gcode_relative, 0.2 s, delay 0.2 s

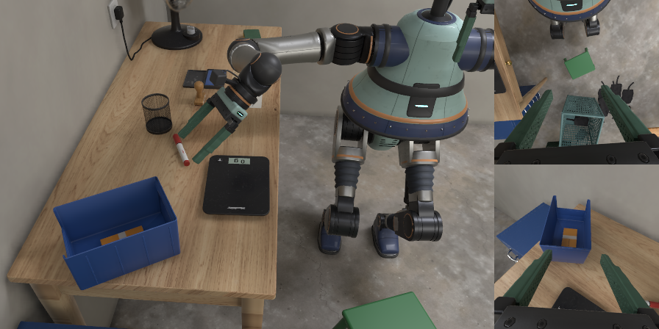R 484 -600 229, 37 -67 -64, -87 -49 2, 80. L 348 -2 397, 0 0 -100, 0 100 0, 80. Camera 1198 -436 843, -73 -4 -68, -7 100 1

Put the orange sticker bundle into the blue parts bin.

M2
